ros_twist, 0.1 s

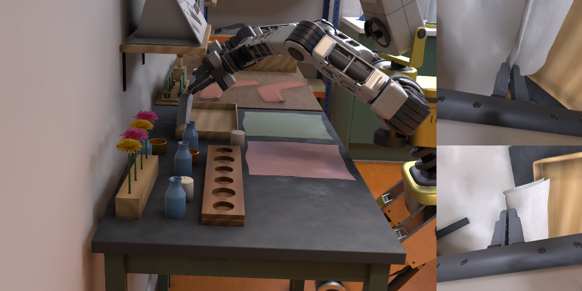R 645 -265 943, 79 10 -61, -60 -8 -79, 2. L 621 -55 943, 79 10 -60, -60 -7 -80, 5. Base. Camera 346 1585 1352, 11 -94 -33, -99 -13 3

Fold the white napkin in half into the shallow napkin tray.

right_twist: {linear: {x: -0.006, y: -0.001, z: 0.002}, angular: {x: 0.00, y: 0.00, z: 0.00}}
right_gripper: {position: 0.005}
left_twist: {linear: {x: 0.000, y: 0.000, z: 0.000}, angular: {x: 0.00, y: 0.00, z: 0.00}}
left_gripper: {position: 0.004}
cmd_vel: {linear: {x: 0.000, y: 0.000}, angular: {z: 0.00}}
